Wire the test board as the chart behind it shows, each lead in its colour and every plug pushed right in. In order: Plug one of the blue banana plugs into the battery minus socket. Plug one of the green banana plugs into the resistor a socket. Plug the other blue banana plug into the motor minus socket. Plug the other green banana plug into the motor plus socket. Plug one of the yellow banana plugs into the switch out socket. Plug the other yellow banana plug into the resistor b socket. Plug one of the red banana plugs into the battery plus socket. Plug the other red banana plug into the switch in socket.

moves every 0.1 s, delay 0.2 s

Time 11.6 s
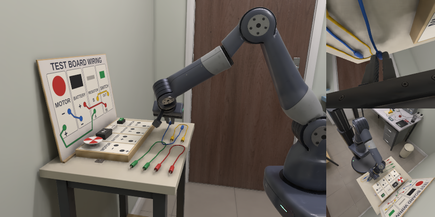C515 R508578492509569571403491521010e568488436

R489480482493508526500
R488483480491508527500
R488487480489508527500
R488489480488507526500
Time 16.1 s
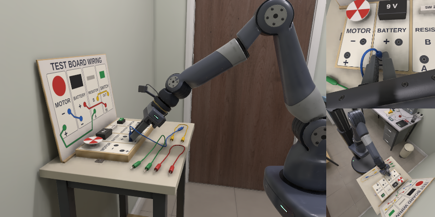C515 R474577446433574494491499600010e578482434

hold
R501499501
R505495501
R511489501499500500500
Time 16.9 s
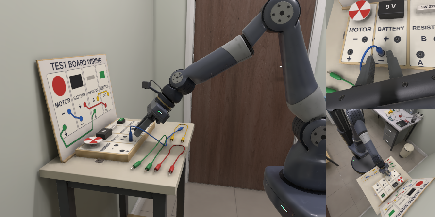C515 R478573446433574493493502600025e583479434

R510489493476515494500
R510490492477515494500
R509491491477516493500
R508491489477516492500
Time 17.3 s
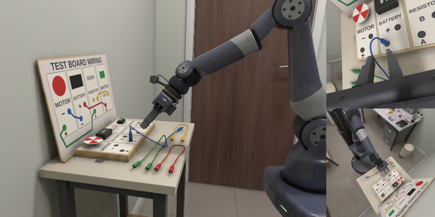C515 R483567444435574484513532594025e590477433

R507493489478515491500
R506493488477515490500
R505494487477515489500
R504496486479515488500
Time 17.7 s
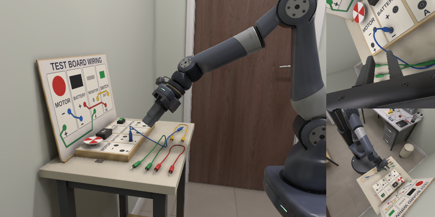C515 R487563440438574473538558572025e592476433

R503498485479515487500
R503499486479514486500
R502501487479515485500
R501502487480515485500
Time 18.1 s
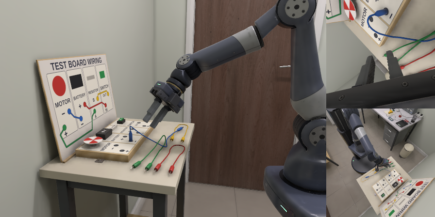C515 R489562433443573462562568539025e592476433

R501504488481514485500
R500506489482514484500
R499508491482515483500
R499509492482515482500
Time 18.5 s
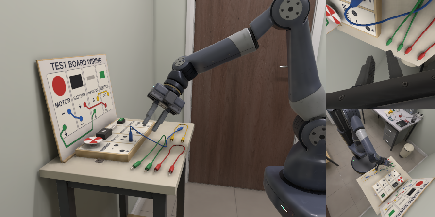C515 R489563428450572451581558503025e588478435

R498510494483515481500
R497510495485514481500
R498511496486513483500
R498511497488511485500
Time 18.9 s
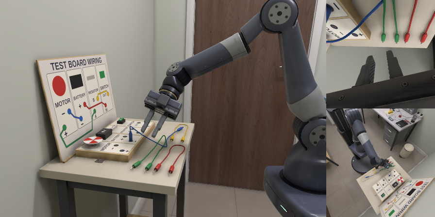C515 R488567424457570443590531471025e582480436

R498512498491508488500
R498511497495505493500
R499507498498503497500
hold
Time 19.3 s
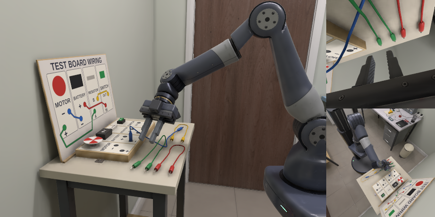C515 R487572423463568437588504453025e575484439

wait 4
R500499500
hold
R500499500
hold
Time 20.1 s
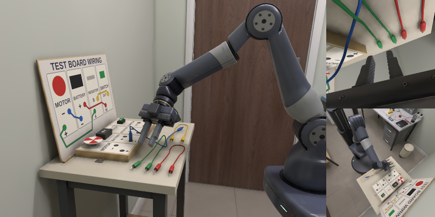C515 R486574422463568436587500450025e574485439

hold
R497505494
R494511488499501500500
R492515485
R493515486
R493515487
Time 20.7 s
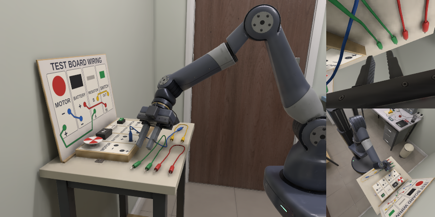C515 R485577419463567436587500450025e571486438

R494514490500501500500
R496511494
R499507496500500500500
R500503498
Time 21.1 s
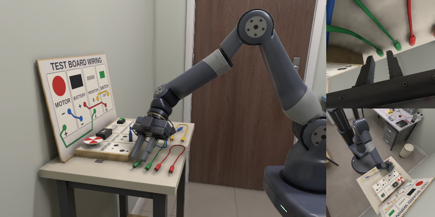C515 R481583414463567436586500449025e566489437

hold
hold
R501499500500500500475
hold
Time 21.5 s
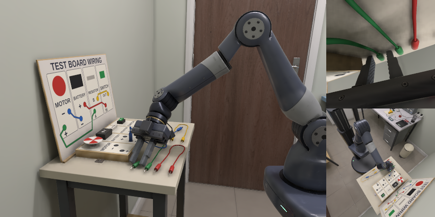C515 R481585413463567436586500449025e565490437

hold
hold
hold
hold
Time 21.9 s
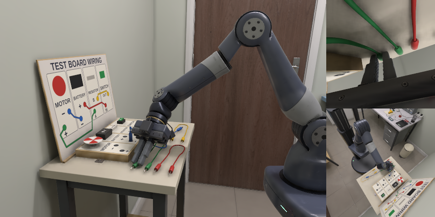C515 R481585413463567436586500449011e565490436

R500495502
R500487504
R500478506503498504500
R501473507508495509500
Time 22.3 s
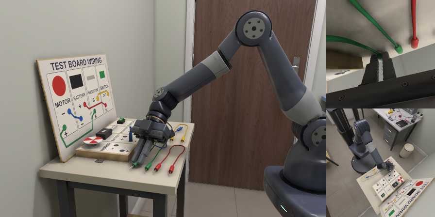C515 R481584413463567436586500449010e565490437

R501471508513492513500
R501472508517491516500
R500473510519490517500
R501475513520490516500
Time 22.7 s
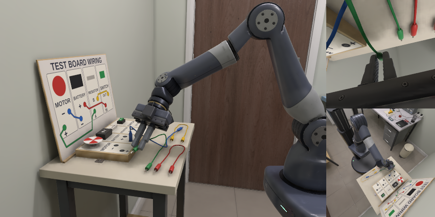C515 R480573416458570443589519458011e573485435

R501479515521490515500
R501482517522490514500
R501485520523491513500
R501488523524491512500
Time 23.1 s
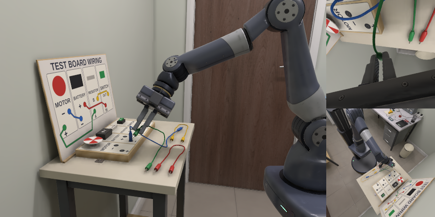C515 R481562422448575459585550483010e584479432

R501491524524491510500
R501494525525491508500
R502496526526492507500
R502498527526492505500
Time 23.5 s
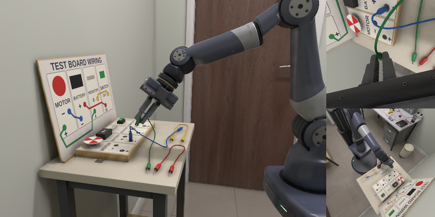C515 R481557432440577479576563515010e591476430

R502500527526491502500
R501501527526491500500
R501502528526490499500
R501504529526490498500
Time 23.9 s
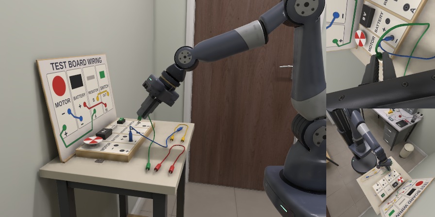C515 R482557443437578501568554549010e594475429

R499506529526490496500
R498508528526490494500
R495511528524490493500
R493515526520491494500
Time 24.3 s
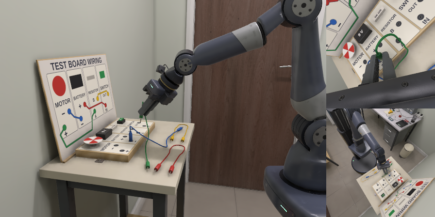C515 R481559455439576522560527575010e592476430

R492517521514493495500
R493515514507497498500
R495511508
R499505503500500500500
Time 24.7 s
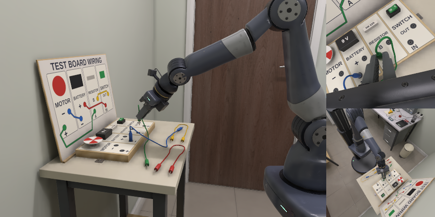C515 R478566465443574534552501586010e585478431

hold
hold
hold
R501502498
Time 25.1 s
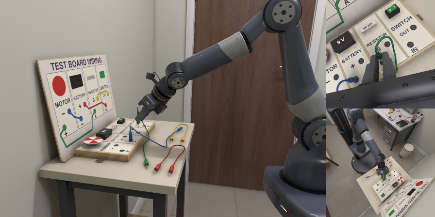C515 R477568466442574535552500586010e582480432

R501506497
R500508498
R500507499
R501507500
R501508500
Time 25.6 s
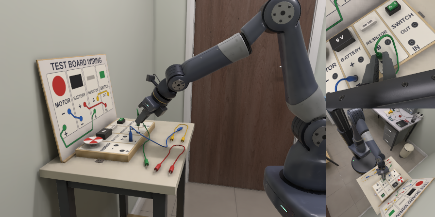C515 R477570466442574535552500586010e581480432

R501509500
R501510500
R501511500
R501513500
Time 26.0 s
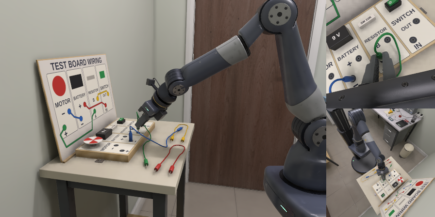C515 R477574466442574535552500586010e579481432

R501513500
R501516500
R501516500
R501511500
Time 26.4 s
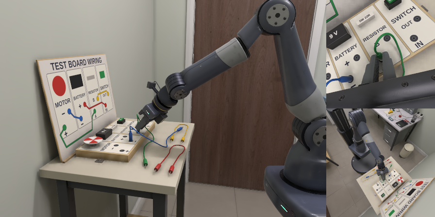C515 R478576465441573535552500586010e578482433

R501508500
R501504500
R501501500
R501498500
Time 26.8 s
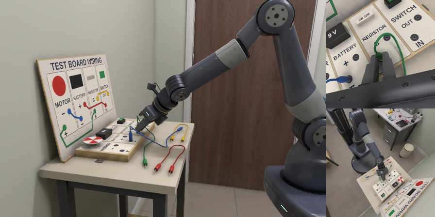C515 R477577465441573535552500586010e577482433

hold
hold
R501497500500500500516
hold
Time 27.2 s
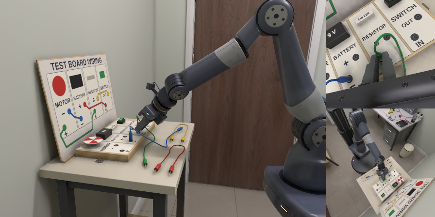C515 R477577465442574534552500586010e577482433

R501499500
hold
R501499500
R505494498
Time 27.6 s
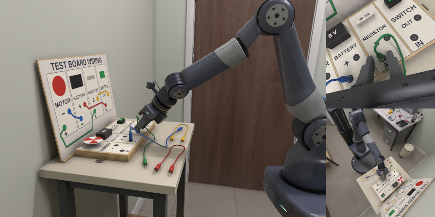C515 R477577465442574534552500586026e578482433

R510489496501500500500
R516484494504498497500
R520481493507495494500
R520482496512492489500
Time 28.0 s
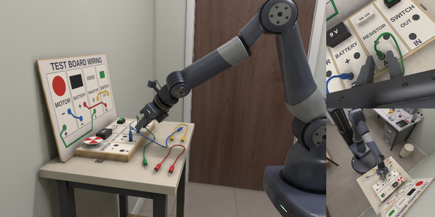C515 R479574464442574535552500586026e580480432

R519485500516490484500
R517488502517489481500
R517490504516489481500
R517491506516489480500
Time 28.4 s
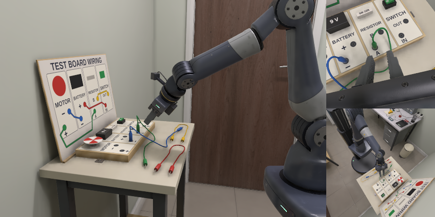C515 R488567463450576542540477589026e588477429

R517492507514490478500
R516494508512491477500
R515495509511491477500
R515496509510491476500
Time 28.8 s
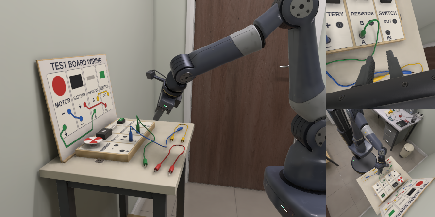C515 R495563465467578553514448584026e589477427

R515497510508491475500
R514498510506491474500
R514499511504491474500
R513501511502490474500
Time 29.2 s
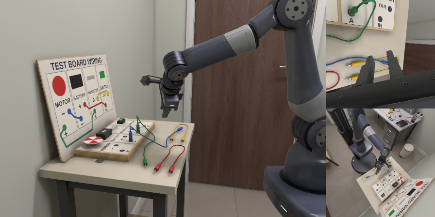C515 R502561469488578561481437576026e585478427

R513504510501490474500
R512507510499490474500
R510509510498490474500
R508511509496490474500
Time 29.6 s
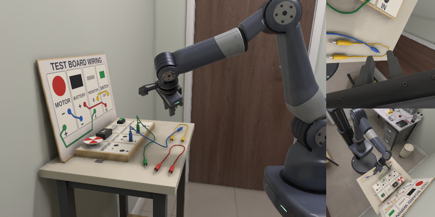C515 R507562473509576564448449568026e578481429

R506512508495490476500
R505513507495490479500
R504514506495491481500
R503515505496494486500
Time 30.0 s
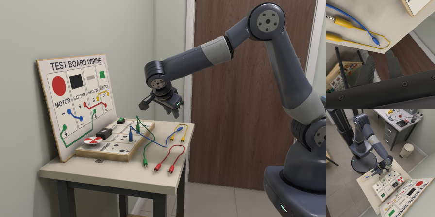C515 R511567477528573563423478560026e569486431

R503514504497496492500
R502508503498498496500
hold
hold
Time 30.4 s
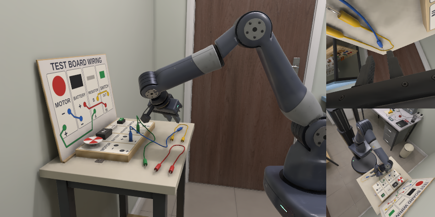C515 R512573479537570561415499553026e563491433

hold
R505505506
R508510513501500501500
R510513516
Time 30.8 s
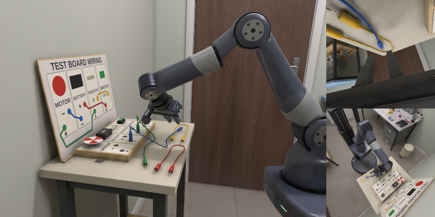C515 R512574480538570561415501552026e563491433

R510514515
R508514513
R507514511
R505511508
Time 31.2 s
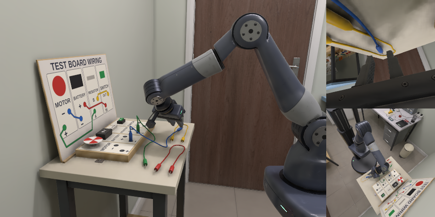C515 R516580486538569562415500552026e563491436

R503507505
R502503502
hold
hold
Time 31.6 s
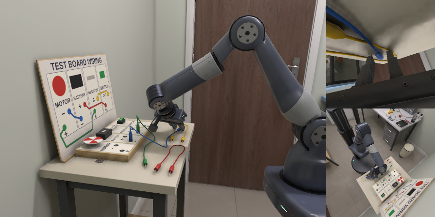C515 R518585489537569562415500552026e562493438

R501500500500500500474
hold
hold
hold
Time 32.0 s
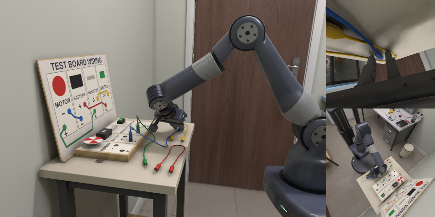C515 R518585489537569562415499552016e562492438

R501499500
R500492498
R497482497500501501500
R495471494501502506500
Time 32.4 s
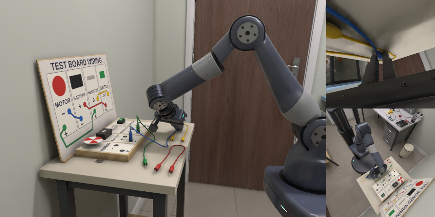C515 R518584489537569562415499552010e562492438

R493463492503504512500
R492461490504507518500
R490463489504508523500
R487466485503508526500
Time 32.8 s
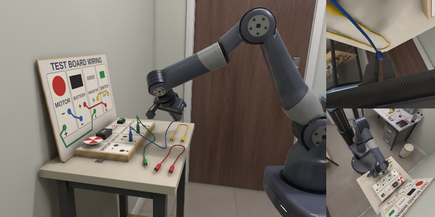C515 R515571486531572562418487556010e567488435

R484473481502507526500
R481481478501507526500
R479487477499506527500
R479493477496505526500
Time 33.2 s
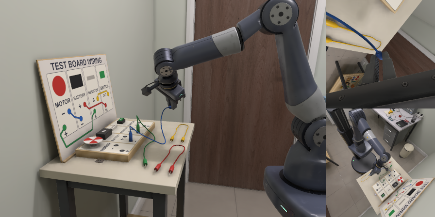C515 R508558479510577563436456563010e579481431

R479496475494505527500
R479499476492505526500
R479501476490505525500
R478501475488505524500
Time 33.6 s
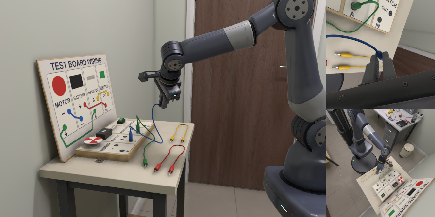C515 R499555468484579559463440571010e586478428

R478501475485505523500
R478501474483505522500
R477501474482506520500
R476501473481507518500
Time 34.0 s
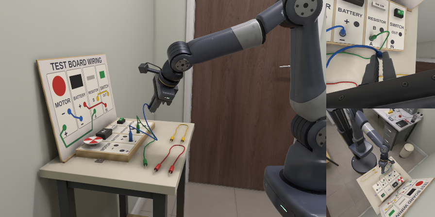C515 R489556457459579545490447584010e591476427

R474503472480507517500
R472507472479507515500
R470512474479508514500
R470518478482507511500
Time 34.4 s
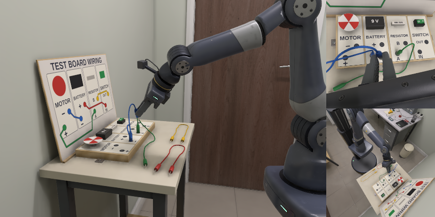C515 R478557445442576528511473596010e590476426

R472522484487505507500
R479521491492503504500
R488515497
R495507500
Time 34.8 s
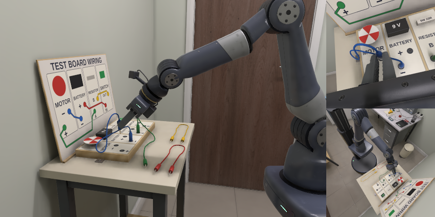C515 R465565437433573516523499597010e580480426

R499502500
hold
hold
R501503500
R501507500
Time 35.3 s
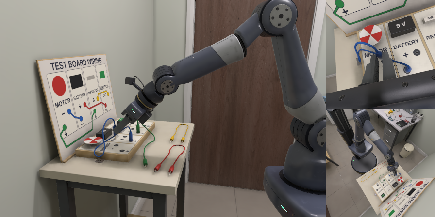C515 R462568436433572516523500597010e575483426

R501509500
R501509501
R501508501
R501507501
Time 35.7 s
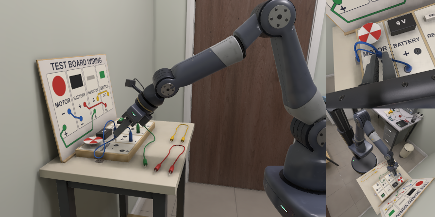C515 R462571436433572516523500597010e574483426

R501504500
R501502500
hold
hold
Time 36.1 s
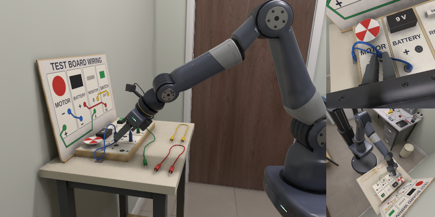C515 R463574436433572516523500597010e573484426

hold
R501504500
R501508500
R501511500
R501512500
